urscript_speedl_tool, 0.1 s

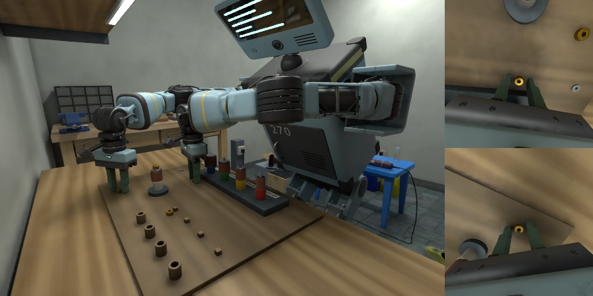R -319 283 630, -3 100 0, -95 -2 30, 32. L -99 283 701, 0 100 0, -46 0 89, 33. Base. Camera 308, -1 25 97, 100 3 0

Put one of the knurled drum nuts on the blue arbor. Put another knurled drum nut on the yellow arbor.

speedl(in_tool([0.002, -0.003, 0.001, 0.00, 0.00, 0.00]), a=5) # right
rq_move(233) # right
speedl(in_tool([-0.001, -0.001, 0.004, 0.00, 0.00, 0.00]), a=5) # left
rq_move(232) # left
set_base([0.000, 0.000, 0.00])
